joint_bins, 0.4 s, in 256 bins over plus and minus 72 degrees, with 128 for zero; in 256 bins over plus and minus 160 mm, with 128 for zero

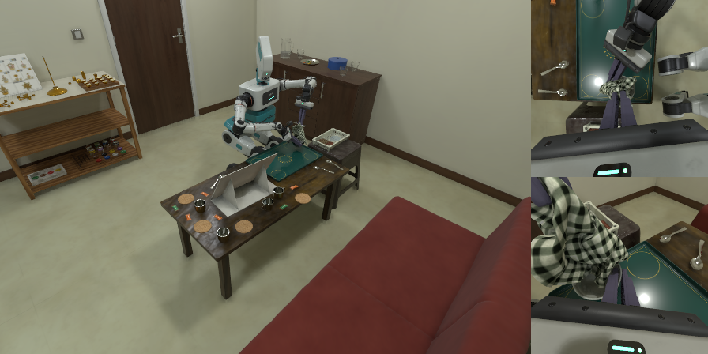R joints 75 56 -93 121 53 -36 42, 495 -81 75, 49 57 -66, 65 -75 -16, 8. L joints 105 11 -86 81 107 -88 -19, 462 -43 232, 0 -21 -98, -100 0 0, 7. Torso joints 26. Base. Camera 1454 -1897 1245, -46 66 -59, 81 59 2

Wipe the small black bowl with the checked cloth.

137 121 121 102 209 135 33 0 130 127 129 126 130 126 128 12 129 128 128 128
